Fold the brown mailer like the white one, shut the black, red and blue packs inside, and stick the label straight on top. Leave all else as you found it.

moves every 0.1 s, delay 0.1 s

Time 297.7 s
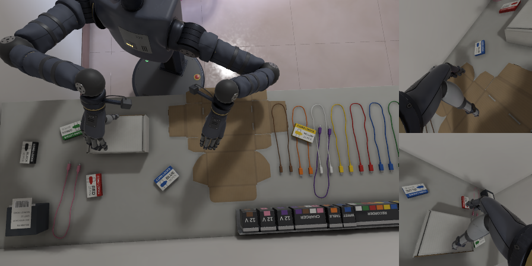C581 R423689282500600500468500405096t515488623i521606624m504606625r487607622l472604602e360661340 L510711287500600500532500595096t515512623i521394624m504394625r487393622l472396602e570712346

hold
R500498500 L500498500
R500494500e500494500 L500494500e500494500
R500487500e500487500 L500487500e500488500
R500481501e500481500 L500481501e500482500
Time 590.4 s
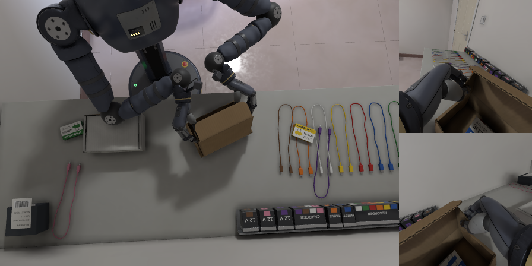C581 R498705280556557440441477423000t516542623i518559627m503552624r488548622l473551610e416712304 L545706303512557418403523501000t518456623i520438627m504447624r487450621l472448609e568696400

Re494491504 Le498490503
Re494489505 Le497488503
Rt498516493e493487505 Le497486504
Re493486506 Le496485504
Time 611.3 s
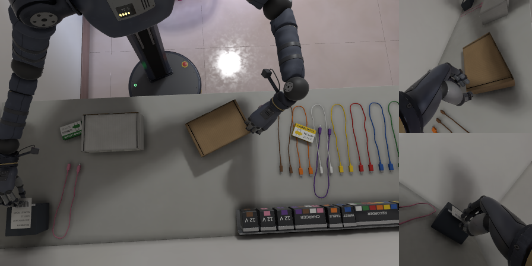C581 R326725220505567426510426433007t515536625i521559626m504557626r488559622l473561609e345691342 L554712298500600500574500567021t515471624i521435626m504435625r488435622l472432609e567670390

Rt500506499i500494500m500499499r500495500l500495500
Rt500501499i500494500r500495500l500495500
Rt501507498i500498499m500496498r500494500l500494500
Rt501512496i499495497m500495498
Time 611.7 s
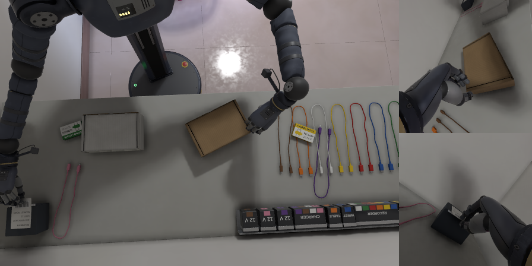C581 R326725220505567426510426433003t515537625i521555627m504555625r488553622l472554609e345691342 L554712298500600500574500567021t515471624i521435626m504435625r488435622l472432609e567670390

Rt502519494i499494496m500494498
Ri499493497r500497499
Rr500496498
Rt502514495m500493497r501495498
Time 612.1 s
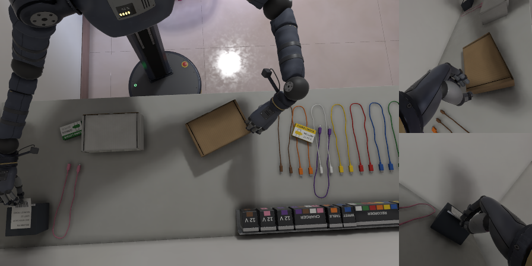C581 R326724220504567426510426434000t515541624i521555625m504555626r487551623l472551609e345691342 L554712299500600500574500567021t515471624i521435626m504435625r488435622l472432609e567670390

Ri500492497
hold
hold
R500496499
R500487499
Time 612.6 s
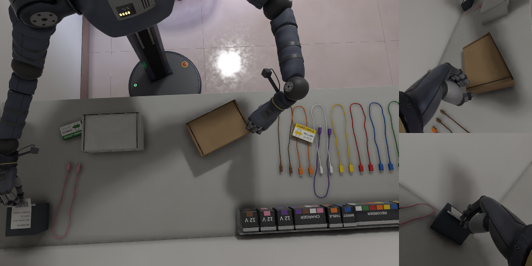C581 R326723219504567426510426434000t515541624i521554625m504553625r488550622l472551609e345690342 L554712298500600500574500567021t515471624i521435626m504435625r488435622l472432609e567671390

R500478499500500499500
R500470500
R500462501
R500457500
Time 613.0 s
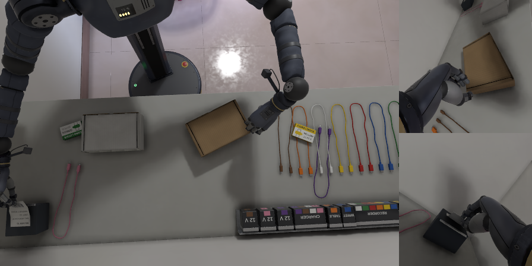C581 R326712219505567426510426434000t515543624i521554625m504553625r488546621l472551609e337684346 L554712298500600500574500567021t515471624i521435626m504435625r488435622l472432609e567670390

R500456499
R500460499
R501475500
hold
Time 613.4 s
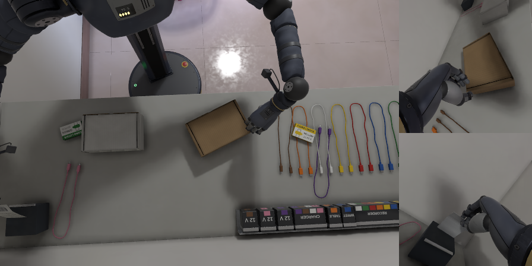C581 R326696219505567426510426434000t515543624i521554625m504553625r488546621l472551609e328673348 L554712298500600500574500567021t515471624i521435626m504435625r488435622l472432609e567670390

R500499500
hold
R502500502501499500500t500511496m501494497r500501500
R518498514503496501500
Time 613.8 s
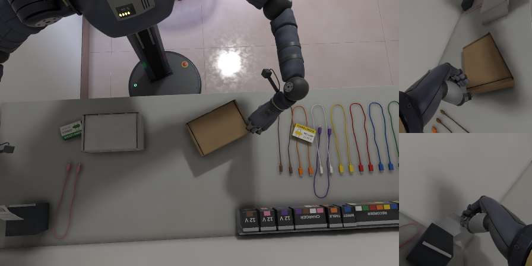C581 R326696219505567426510426433000t515543624i521554625m504553625r488546621l472551609e327672349 L554712298500600500574500567021t515471624i521435626m504435625r488435622l472432609e567670390

R534496526505492501500
R543496532507490501500
R544495532507489502500
R544496532507489502500
